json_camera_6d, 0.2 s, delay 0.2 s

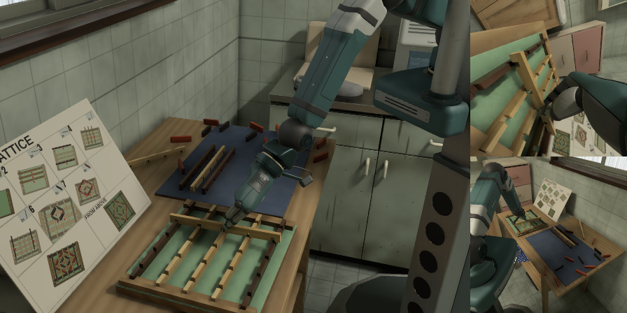R -14 143 1040, -54 67 52, -38 36 -85, 0, tips 15 37 125, 17 55 126, 6 41 63. Base. Camera 662, 1 -89 -45
{"arm": {"position": [-0.014, 0.143, 1.040], "rotation": [0.754, 0.653, -0.063, -0.380, 0.357, -0.854], "gripper": 0.000, "thumb": [0.015, 0.037, 0.125], "index": [0.017, 0.055, 0.126], "middle": [0.006, 0.041, 0.063]}, "base": [0.000, 0.000, 0.000]}

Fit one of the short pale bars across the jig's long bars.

{"arm": {"position": [-0.013, 0.144, 1.042], "rotation": [0.754, 0.654, -0.063, -0.380, 0.357, -0.853], "gripper": 0.000, "thumb": [0.017, 0.048, 0.121], "index": [0.018, 0.045, 0.122], "middle": [0.005, 0.041, 0.064]}, "base": [0.000, 0.000, 0.000]}
